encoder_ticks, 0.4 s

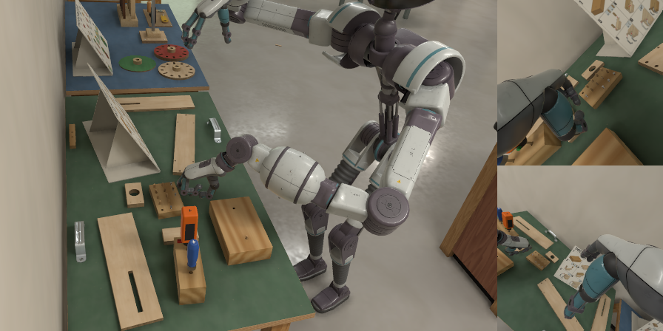R joints 101 62 -45 124 -107 102 -128, 611 -280 1291, 0 0 -100, 100 0 0, 119, tips 21 -14 152, 30 130 154, 6 130 155. L joints 76 32 -64 99 39 -64 29, 777 13 895, 8 3 -100, -86 51 -5, 5, tips 24 -40 134, 27 -77 135, 9 -54 93. Torso joints 488. Base. Camera 1323 1001 1888, -48 -64 -60, -85 51 13
3194,2749,1538,3456,830,3207,588,119,21,-14,152,30,130,154,6,130,155,2918,2414,1317,3174,2497,1314,2379,5,24,-40,134,27,-77,135,9,-54,93,488,0,0,2048

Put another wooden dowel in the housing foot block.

3194,2749,1538,3456,830,3206,588,119,21,-14,152,30,130,154,6,130,155,2923,2271,1311,3094,2312,1166,2587,5,24,-40,134,27,-76,135,9,-54,92,488,0,0,2048
